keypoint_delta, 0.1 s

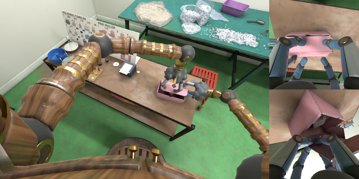R 369 754 475, -58 57 58, -56 -80 23, 10, tips 0 -9 176, 11 1 174, -3 20 172, -19 1 176. L 255 686 457, 0 100 1, -90 1 -43, 76, tips 0 48 179, 48 0 179, 0 -48 179, -48 0 179. Base. Camera 857, 0 85 52, 100 0 0

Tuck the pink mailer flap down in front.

R500499500495494503506509498t497513492i488499493m514495498r507495496 L497507495505500502497499498t500499500i501500500m500500500r501500500 B500500500
